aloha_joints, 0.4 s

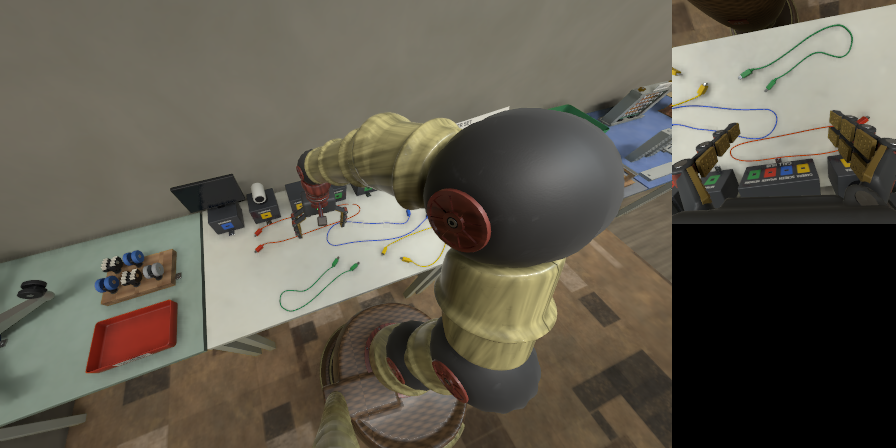R joints -18 -4 22 113 0 49 18, 442 137 203, 0 0 -100, 0 100 0, 132. Torso joints 171. Base. Camera 43 177 849, 53 -12 -84, -22 -98 0
[-0.319, -0.069, 0.384, 1.979, -0.001, 0.847, 0.319, 1.00, 0.171, 0.000, 0.000, 0.000]

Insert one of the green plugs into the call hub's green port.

[-0.320, -0.072, 0.382, 1.977, -0.001, 0.854, 0.320, 1.00, 0.131, 0.000, 0.000, 0.000]
